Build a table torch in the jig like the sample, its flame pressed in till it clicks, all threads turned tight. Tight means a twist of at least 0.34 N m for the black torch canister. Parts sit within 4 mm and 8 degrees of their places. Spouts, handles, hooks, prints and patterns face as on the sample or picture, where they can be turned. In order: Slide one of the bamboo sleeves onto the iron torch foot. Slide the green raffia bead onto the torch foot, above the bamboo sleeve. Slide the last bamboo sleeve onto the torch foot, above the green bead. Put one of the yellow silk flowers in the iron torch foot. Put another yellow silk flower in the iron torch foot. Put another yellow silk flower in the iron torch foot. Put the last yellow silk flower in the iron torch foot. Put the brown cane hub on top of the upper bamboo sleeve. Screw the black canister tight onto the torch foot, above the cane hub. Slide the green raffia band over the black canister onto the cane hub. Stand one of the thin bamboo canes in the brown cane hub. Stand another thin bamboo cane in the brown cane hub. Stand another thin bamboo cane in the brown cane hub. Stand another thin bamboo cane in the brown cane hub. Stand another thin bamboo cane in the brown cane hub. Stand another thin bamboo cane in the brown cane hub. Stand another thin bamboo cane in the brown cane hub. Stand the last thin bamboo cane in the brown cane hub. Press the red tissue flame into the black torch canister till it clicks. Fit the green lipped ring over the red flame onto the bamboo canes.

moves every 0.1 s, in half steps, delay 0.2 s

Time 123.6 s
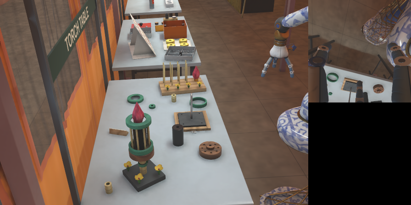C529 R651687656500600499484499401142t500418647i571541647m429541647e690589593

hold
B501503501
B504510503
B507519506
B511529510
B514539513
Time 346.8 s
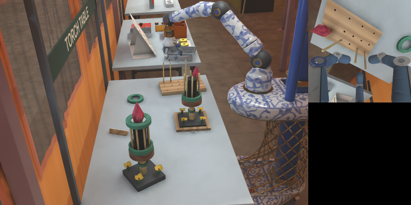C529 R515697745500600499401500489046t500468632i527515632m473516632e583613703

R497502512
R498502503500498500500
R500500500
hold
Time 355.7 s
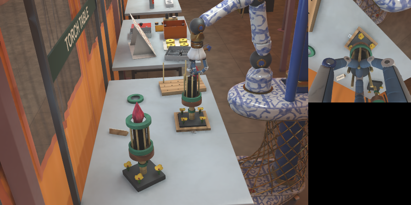C529 R545678641499600501520501402003t500489631i508504632m492504631e619590668

R500498500t500498500i502501500m498501500
R500496500t500497500i502501500m498501500
R500486500t500492500i508505500m491505500
R501476503t500486501i513508500m487508500
R500464512t500484502i515509501m485509501
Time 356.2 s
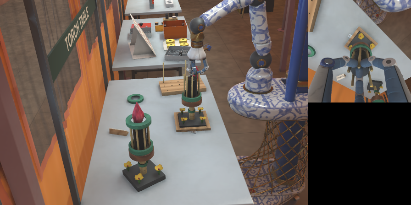C529 R545677641499600501520501402008t500486631i510505632m490505632e619590668

R499456525500502500500t500489502m489507501
R499468551500506500500i506504500
R497490573500508500500t500499500
R497512592501510498500t500500499
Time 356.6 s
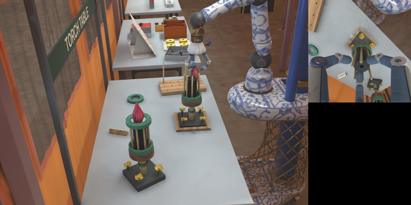C529 R545671643499600500519501402042t500470633i525514633m476514632e622589668

R495524603501512498500
R493530609500514500500
R496532608500514500500
R496532608501512498500
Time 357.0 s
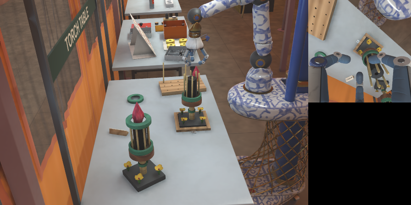C529 R544671661499600500512500401046t500468633i527516632m473516633e624589669

R494532607503512499500
R494532607502512501500
R496532606502512501500
R494532607500512500500e469510542
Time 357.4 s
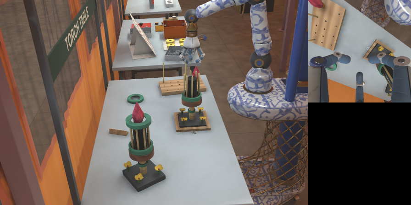C529 R543678684500600500503500400046t500468633i527516632m473516633e620590673

R494532607500512500500
R494530607503514499500
R496530606503514499500
R494532605502512501500
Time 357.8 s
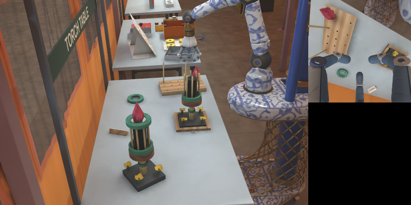C529 R541685707500600499494499400046t500468633i527516632m473516633e613592682

R494532607500512500500
R494530607502512501500
R494530605502512501500
R495528591502510501500
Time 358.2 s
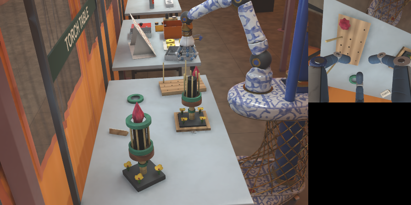C529 R540692729500600499484499401046t500468633i527516632m473516633e606597692

R497522573502508501500
R498514553503508499500
R497508531
R499504513
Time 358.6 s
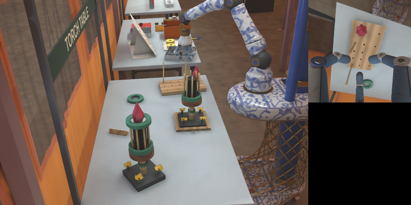C529 R539698749500600499477499403047t500468633i527516632m473516633e600603703

R500502504
hold
hold
hold
